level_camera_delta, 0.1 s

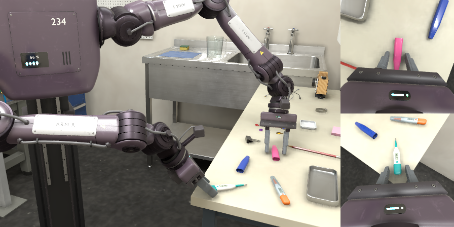R 102 461 735, 65 74 18, 27 0 -96, 44. L 349 462 960, -9 92 -37, -97 0 23, 44. Camera 477, 0 33 94, 100 -1 0

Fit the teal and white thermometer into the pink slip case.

R500501500500500500492 L500501499500500500492
